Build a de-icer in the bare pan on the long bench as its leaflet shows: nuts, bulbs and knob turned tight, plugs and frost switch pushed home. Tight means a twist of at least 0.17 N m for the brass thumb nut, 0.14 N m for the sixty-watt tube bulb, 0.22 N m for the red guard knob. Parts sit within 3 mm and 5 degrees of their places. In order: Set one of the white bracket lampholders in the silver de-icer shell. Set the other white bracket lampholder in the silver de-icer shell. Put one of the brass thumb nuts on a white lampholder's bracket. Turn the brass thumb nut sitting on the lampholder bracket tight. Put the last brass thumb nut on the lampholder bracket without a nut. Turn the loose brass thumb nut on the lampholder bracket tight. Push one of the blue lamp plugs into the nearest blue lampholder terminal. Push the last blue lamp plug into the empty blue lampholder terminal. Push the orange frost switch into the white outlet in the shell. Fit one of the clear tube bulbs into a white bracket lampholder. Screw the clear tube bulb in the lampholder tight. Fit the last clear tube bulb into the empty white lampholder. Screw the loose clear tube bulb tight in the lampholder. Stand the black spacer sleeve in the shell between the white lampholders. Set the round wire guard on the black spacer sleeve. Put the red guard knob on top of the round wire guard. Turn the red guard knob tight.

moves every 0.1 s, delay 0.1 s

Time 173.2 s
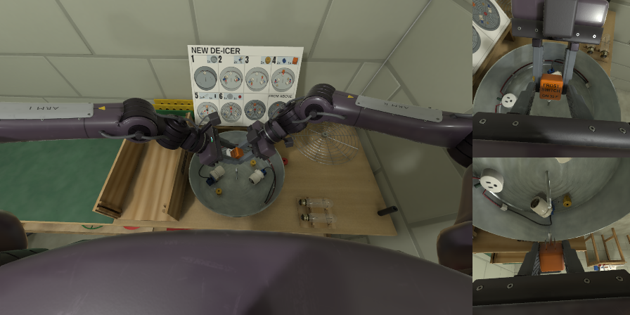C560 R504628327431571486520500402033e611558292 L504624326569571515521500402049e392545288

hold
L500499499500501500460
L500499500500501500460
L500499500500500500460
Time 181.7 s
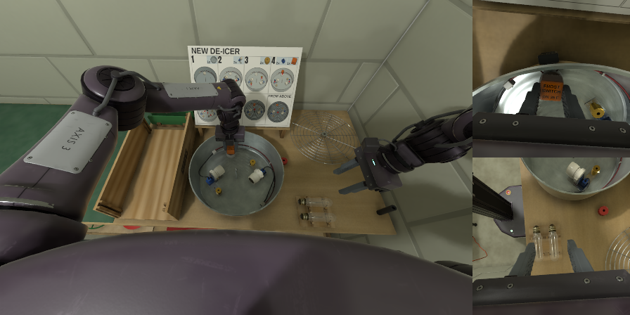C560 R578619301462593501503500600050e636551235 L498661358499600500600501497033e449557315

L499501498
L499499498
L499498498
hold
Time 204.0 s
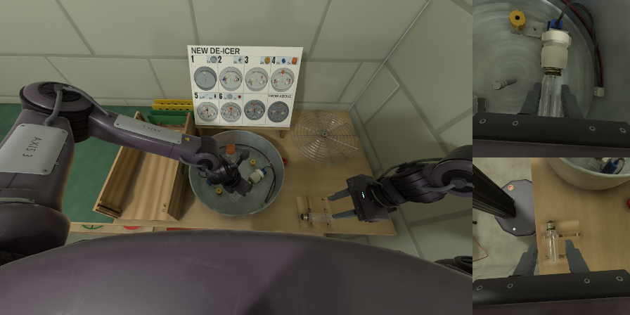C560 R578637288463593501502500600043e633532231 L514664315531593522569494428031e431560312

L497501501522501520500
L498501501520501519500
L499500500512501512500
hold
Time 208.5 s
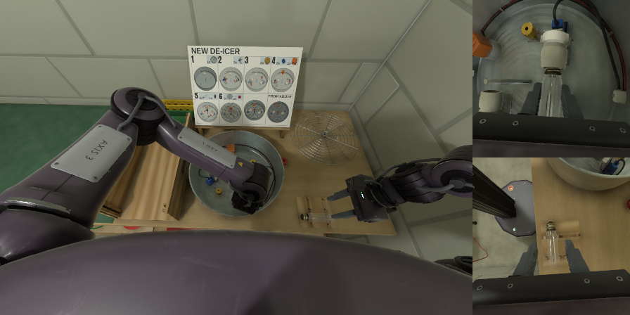C560 R577637287462593501502500600043e633532231 L513664316503586551564537433030e455566313

hold
hold
hold
R499499499
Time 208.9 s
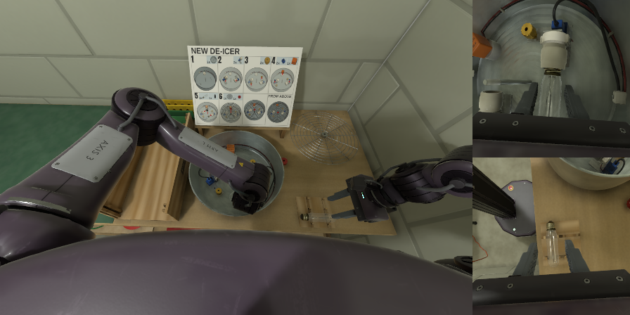C560 R577637287462593501502500600043e633532231 L513665316503586551564538433041e455566313

L498500499498500498500
L498501498488500489500e462487504
L499501497477500479500
L500499497473500474500
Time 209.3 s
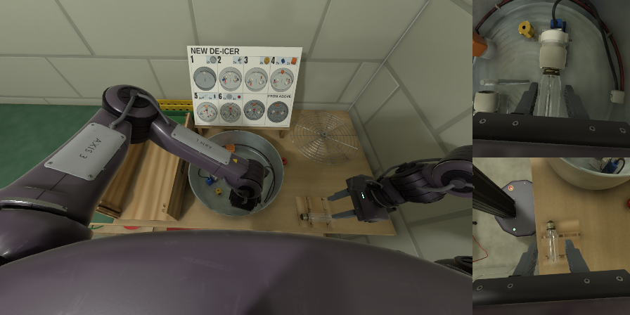C560 R577637288462593501503500600043e632532231 L513665316512591540567522429041e438562314

L501497497472500472500
L503497497472501472500
L503497498473501472500
L502497498473500473500
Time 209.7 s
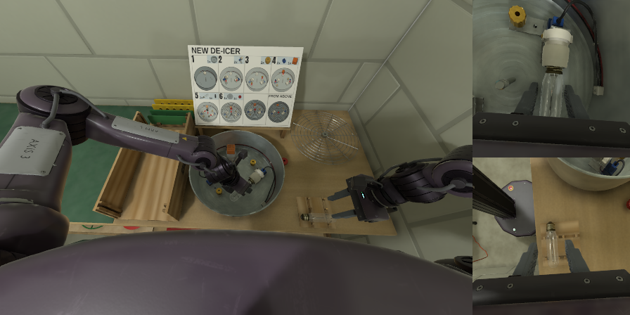C560 R578636287462593501502500600043e634531230 L515665315550587501564464432041e415564305

L501497498474500475487
L499498499484500484500
L498499499495500494500
hold
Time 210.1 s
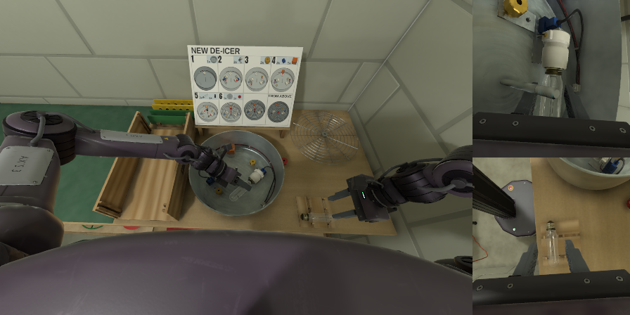C560 R578636287462593501503500600043e634531230 L515664314572566478549430449036e410571301

hold
hold
L499500499501500501497
L499500499509500509500
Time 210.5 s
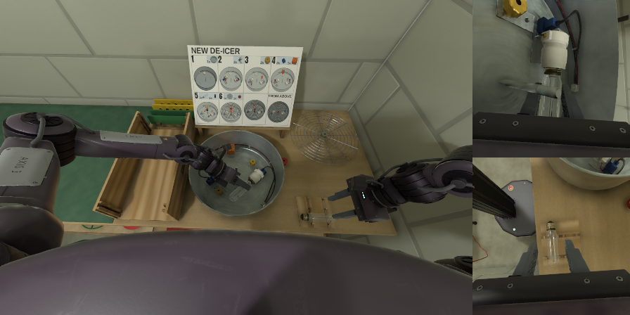C560 R578636287462593501502500600043e633531230 L515664314572566478549430448031e410570301

L499501500518500517500e510481511
L499501500522500520500
L499501500522500521500
L499501500522501521500
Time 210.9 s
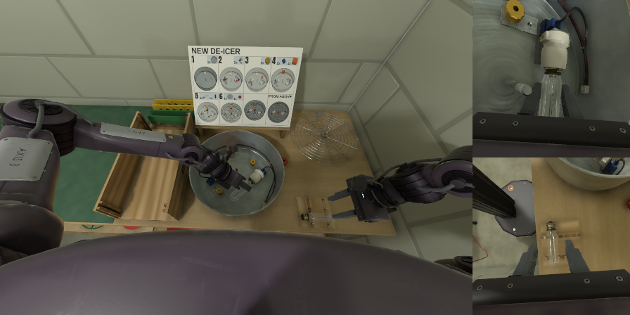C560 R578637288462593501502500600043e634532231 L514665315553585499563460434031e417563307

L498501500521501520500
L498501500521500520500
L498501500522500521500
L498501500522501521500
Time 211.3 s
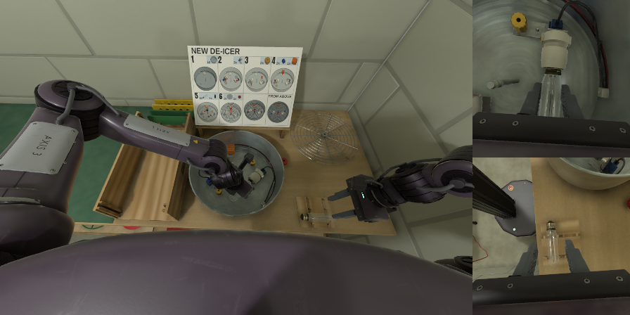C560 R578637287462593501502500600043e633532231 L514665316523593530569506428031e438562313

L498500500520501519500
L499500500512501511500
hold
hold
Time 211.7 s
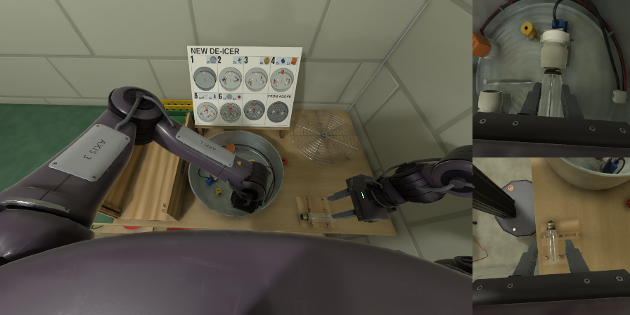C560 R577637288462593501502500600043e633532231 L513665316503586551564538433031e454566313

hold
L500500499500500500511
hold
hold
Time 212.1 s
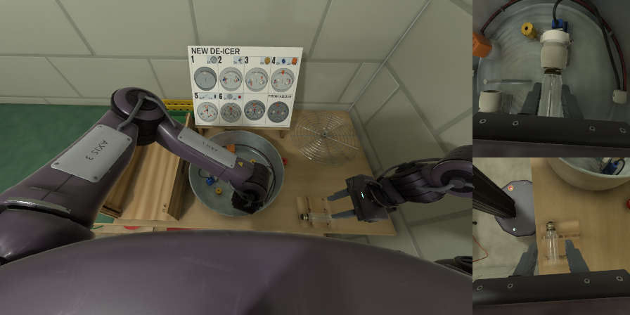C560 R577637288462593501502500600043e633532231 L513665316503586551564538433030e455566313

hold
hold
L499499499
L498499498498500498500
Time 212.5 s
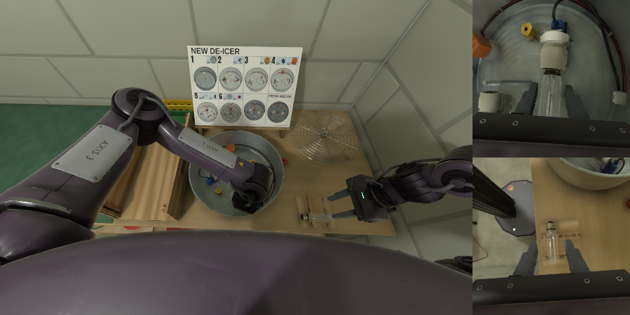C560 R577637287462593501502500600043e633532231 L513665316503586551564537433041e455566313

L498501497488500489500e463488503
L499501497478500479500
L500499498473500474500
L501498498472500472500
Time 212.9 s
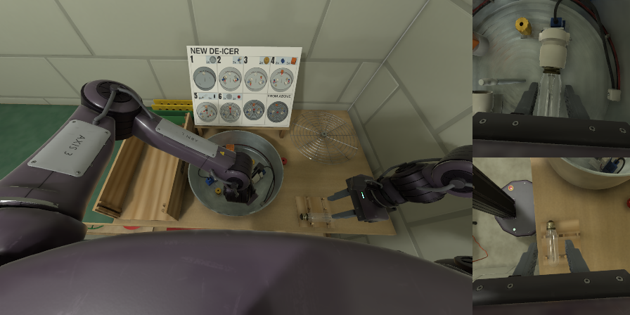C560 R577637287462593501502500600043e633532231 L513665315521593530569508428041e430561312

L503497498473501472500
L503496498473501473500
L502497497472500473500
L501497498474500474487
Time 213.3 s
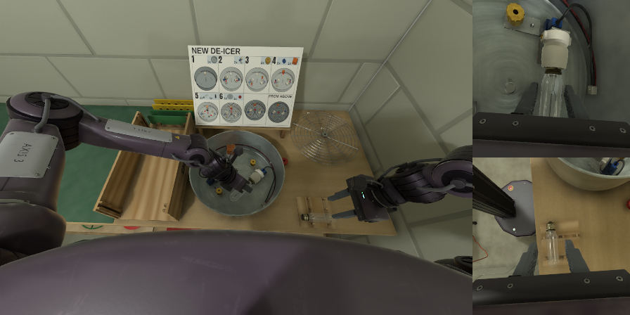C560 R578637287462593501502500600043e634531230 L515664315558581493560452437041e413567304

L499498499484500484500
L498499499495500494500
hold
L499499499501500501500
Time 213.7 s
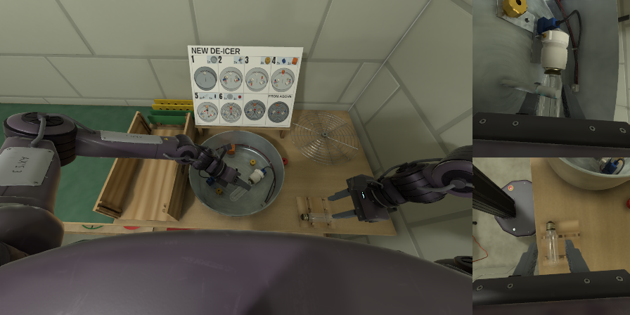C560 R578637287462593501502500600043e634531230 L515664314572565478548429448031e410571301

L499500499509500509500
L499501499518500517496
L499501500522500520500e518480515
L499501500522501520500
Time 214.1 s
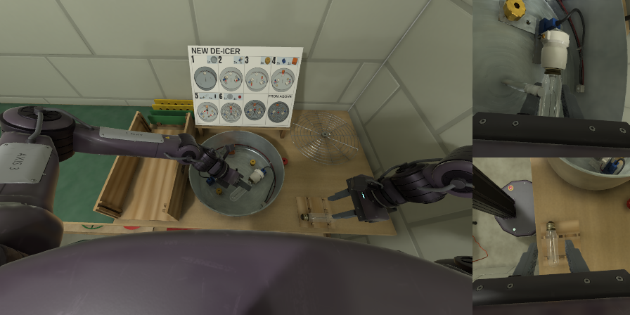C560 R578637287462593501502500600043e634532231 L515664315559580492560450438031e414564305

L499501500521501520500
L498501500521501521500
L498501500522501521500
L498501500522501521500
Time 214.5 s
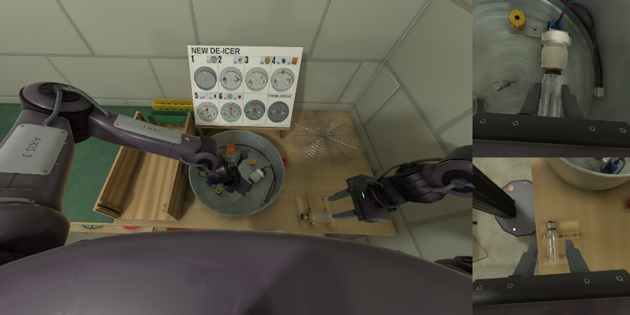C560 R578637287462593501502500600043e634532231 L514664315531593522569494428031e431560312

L497501500521501521500
L498500500520501519500
L499500500513501511500
hold
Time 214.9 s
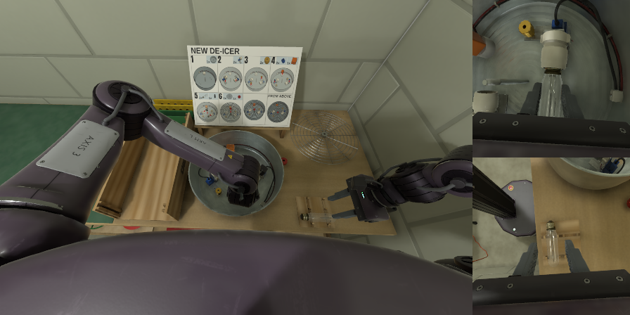C560 R577637287462593501502500600043e633532231 L513664316504587550564536432031e454565313

hold
hold
L500500499500500500510
hold
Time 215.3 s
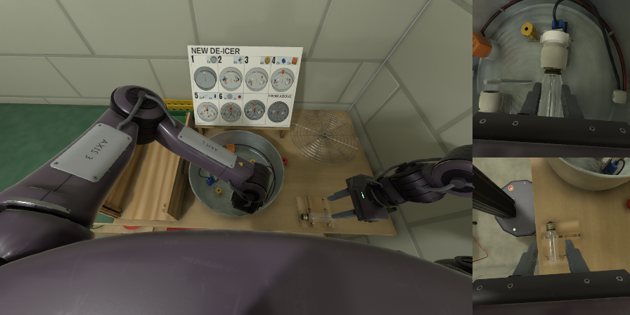C560 R577636288462593501502500600043e633532231 L513664316503586551564537433031e456566313

hold
hold
hold
hold
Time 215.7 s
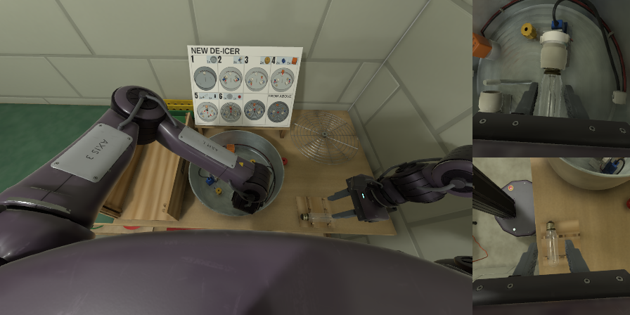C560 R577637287462593501502500600043e633532231 L513664316503586551564537433041e455566313

L498500498498500498500
L498501497488500489500
L499501497478500479500
L500498498473500474500
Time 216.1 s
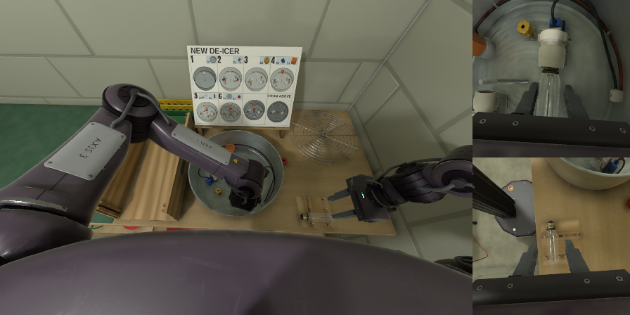C560 R577637288462593501502500600043e632532231 L513665315513591540567521429041e438562314

L501497498472501473500
L503497498473501472500
L503497498473500472500
L502497498472500473500
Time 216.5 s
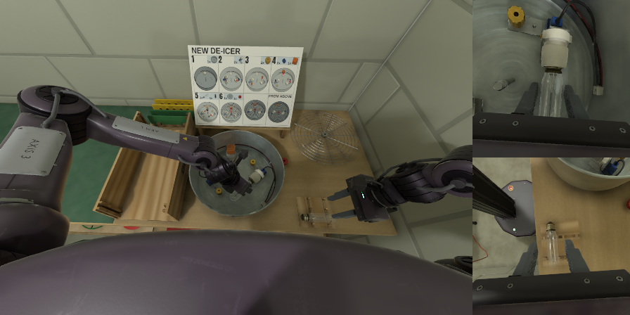C560 R578636287462593501502500600043e634531230 L515665314550587501564464432041e415565305

L500497499474500475487
L499498499484500484500
hold
L499499499
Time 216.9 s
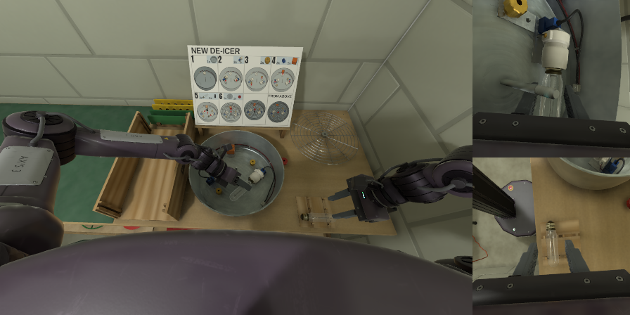C560 R578636287462593501503500600043e634531230 L515664314572566478549429449041e411571301

hold
hold
hold
L499499499
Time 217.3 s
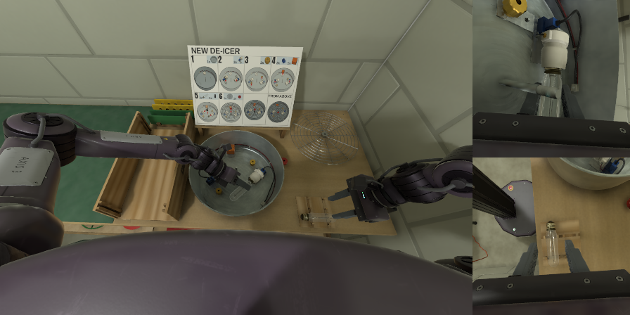C560 R578637287462593501502500600043e633531230 L515664314572566478549430449031e410571301

L499499499502500501500
L499500499509500508500
L499500500518500516500e510481511
L499501500522500520500
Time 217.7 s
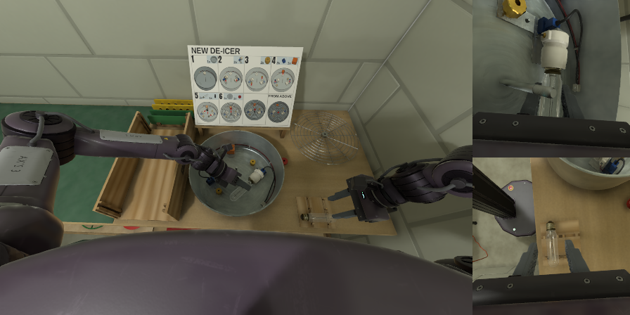C560 R578636287462593501502500600043e634531230 L515664314566574486555440442031e412566303

L499500500521501520500
L499501500521501520500
L498501500521501520500
L498501500521501520500
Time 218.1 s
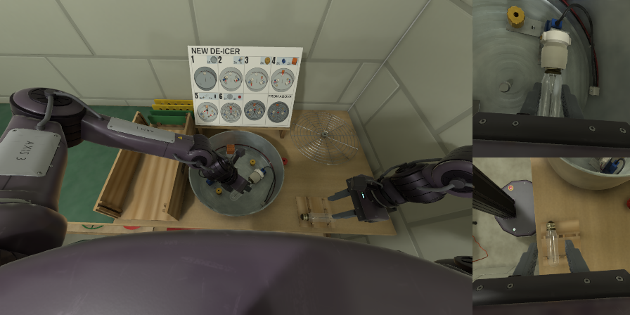C560 R578637287462593501502500600043e634532231 L514665315538591514568483429031e425561310

L498501500521501521500
L498501500522500521500
L498500500520501519500
L499499500512501511500
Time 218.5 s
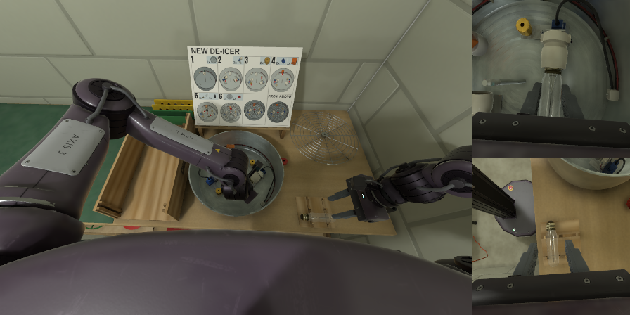C560 R578637287462593501502500600043e633532231 L513665316509589545566529431031e451565313

L500500499
hold
L500500499500500500500
hold
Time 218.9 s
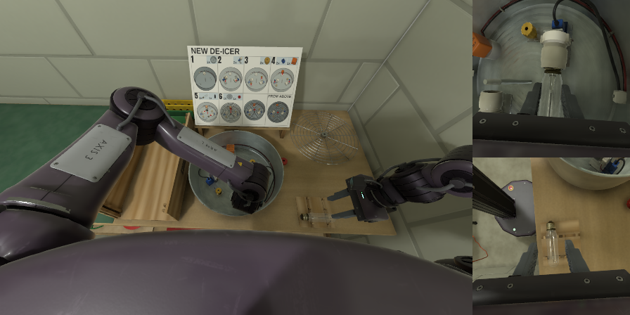C560 R577637288462593501502500600043e634532231 L513665316503586551564537433031e455566313

hold
L500500499500500500510
hold
hold
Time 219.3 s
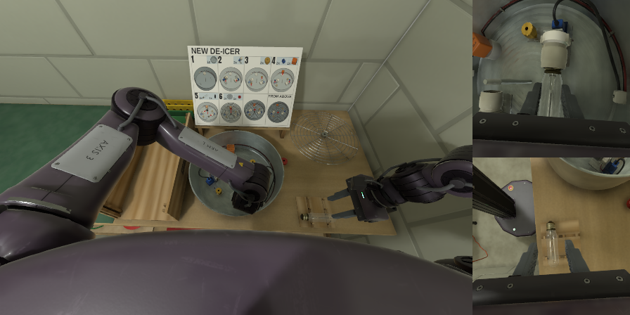C560 R578637288462593501502500600043e633532231 L513665316503586551564538433031e455566313

hold
L498500498498500498500
L498501497488500489500
L498501497477500479500
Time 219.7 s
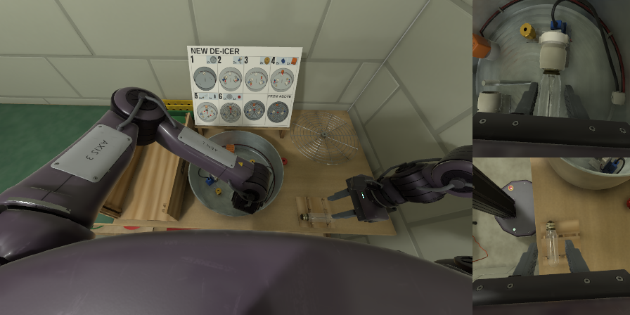C560 R577637287462593501502500600043e633532231 L513665316506588548565533431041e447565314

L499499498473500474500
L501498497472501472500
L503497497472501472500
L504496498473500473500e461511481
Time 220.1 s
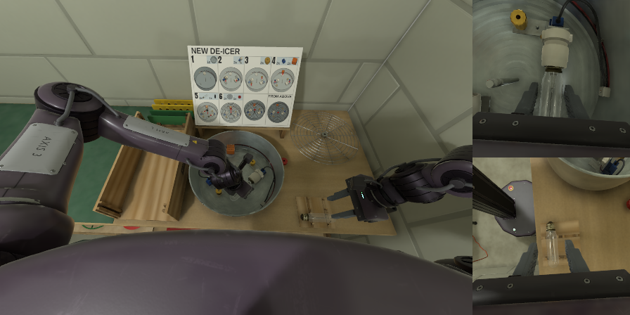C560 R578637287462593501502500600043e634532230 L514665315540591511567478429041e419563307

L503497498473500473500e475516484
L501497498474500474487
L498498499484500483500
L497499499495501494500
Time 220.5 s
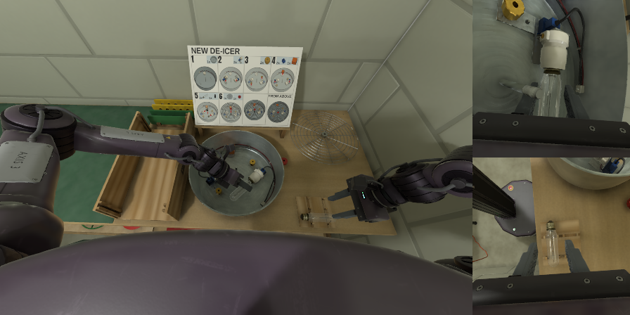C560 R578637287462593501503500600043e633531230 L515664314571568480550431447041e410570301

hold
L500499499501500502500
L500500499509500509500
L499501500518500517497
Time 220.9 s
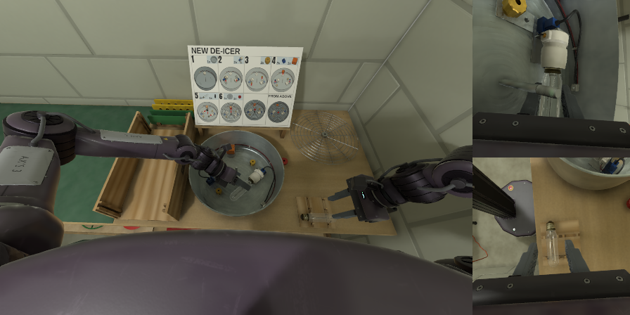C560 R578637287462593501502500600043e634531230 L515664314570568480551432447031e411568302

L499501500522500520500
L499501500522500520500
L499501500522501521500
L499501500521501521500
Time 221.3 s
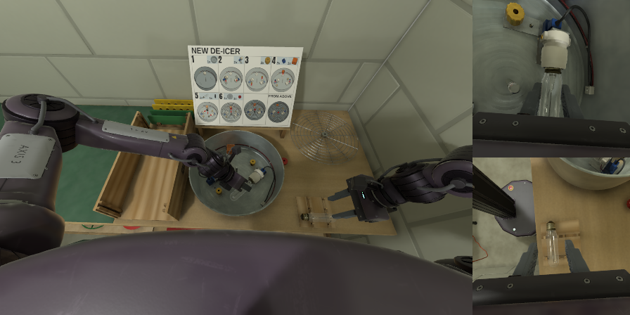C560 R578637287462593501502500600043e634532231 L514664315546589506566471431031e420562308

L498501500521501521500
L498501500522501521500
L498501500522501521500
L498500500521501519500
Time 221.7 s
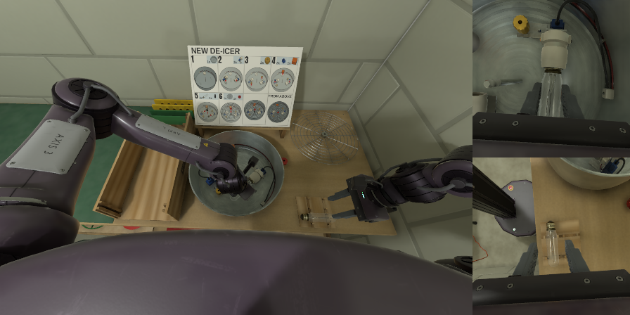C560 R578637287462593501502500600043e633532231 L513665316515592537568517429031e445563314

L500499500513501511500
hold
hold
hold
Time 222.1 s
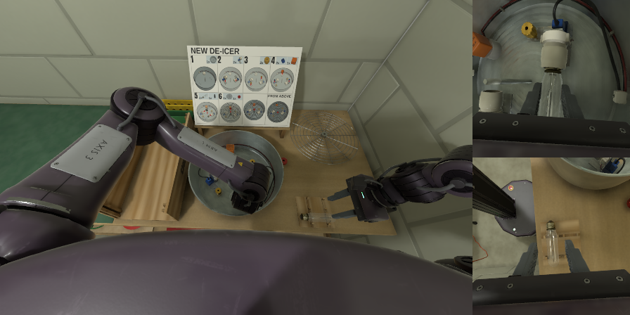C560 R577637288462593501502500600043e633532231 L513664316503586551564537433031e455566313

hold
hold
L500499499501500500510
hold
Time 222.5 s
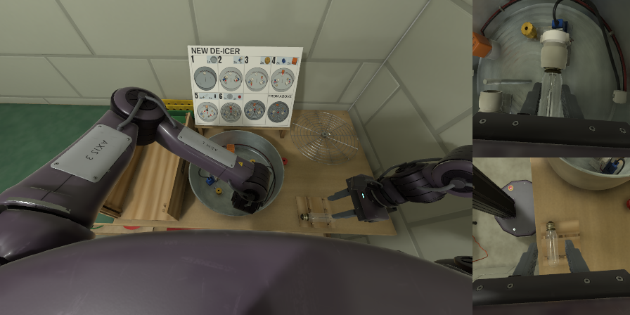C560 R578637288462593501502500600043e633532231 L513664316503586551564537433031e455566313

hold
hold
hold
L499500499
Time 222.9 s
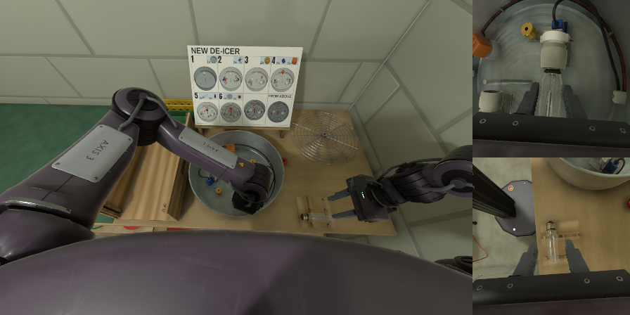C560 R578637287462593501502500600043e633532231 L513664316503586551564538433041e455566313

L498501498493500494500
L498502497482500484500e443482505
L499500497474500476500
L501498498472500473500
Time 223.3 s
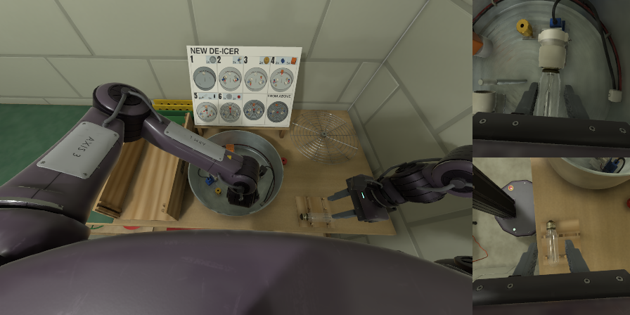C560 R577637288462593501502500600043e633532231 L513665315516592535568515429041e435561313

L502497498473501472500
L503496498473501472500
L503496498472500472500
L501497498472500473500
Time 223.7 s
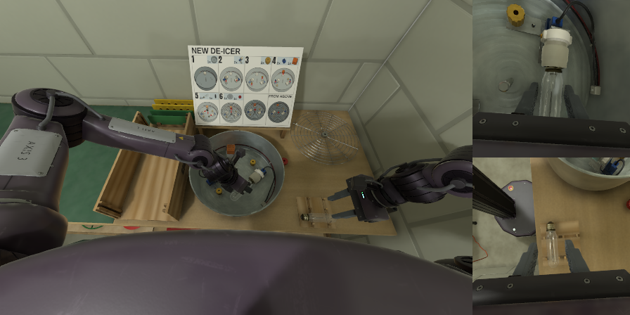C560 R578636287462593501502500600043e634531230 L515665315554584497563458435041e414565305

L499497498479500479487
L498498499490500489500
hold
hold
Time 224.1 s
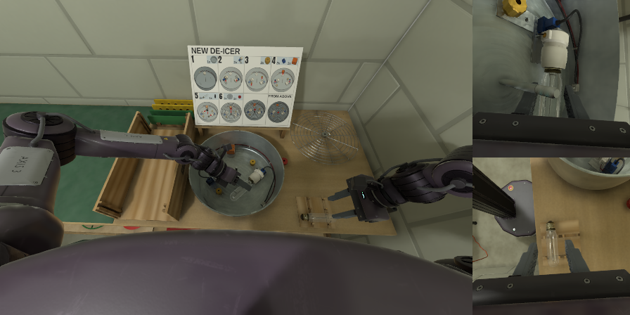C560 R578637287462593501502500600043e634531230 L515664314572566478549429449031e411571301

hold
hold
L499500499505500505500
L499501499514500513500
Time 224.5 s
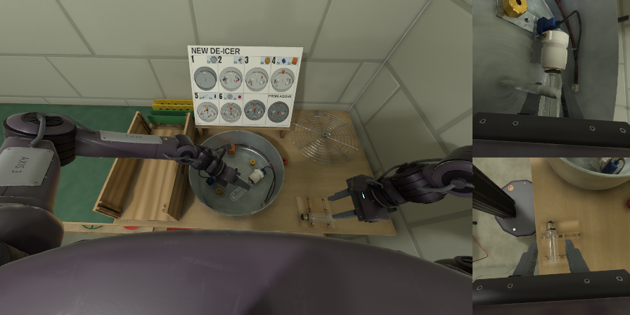C560 R578637287462593501502500600043e634531230 L515664314572566479549430448030e411570301

L499501499520500519500
L499501500522501521500e520483515
L499501500522501520500
L499501500522500520500
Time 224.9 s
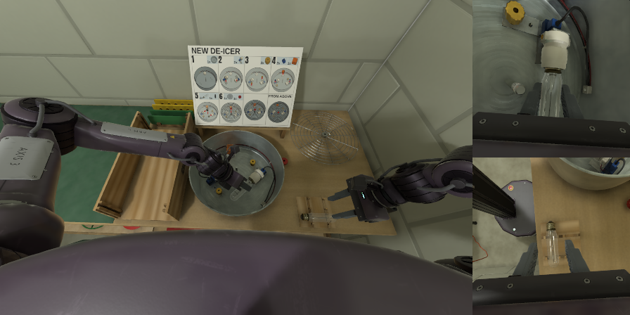C560 R578637287462593501502500600043e634532231 L514664315549587503565466432030e418563307

L498501500522500521500e547491518
L498501500521501521500
L498501500521501521500
L498501500522501520500
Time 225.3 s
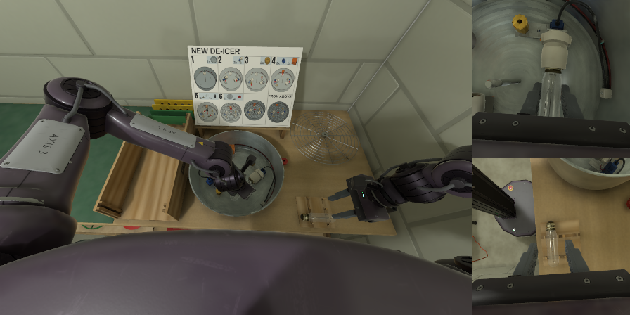C560 R578637287462593501502500600043e633532231 L513665316519592533569512428031e442562314

L499500500517501515500
L500500499508501507500
L500500499
hold
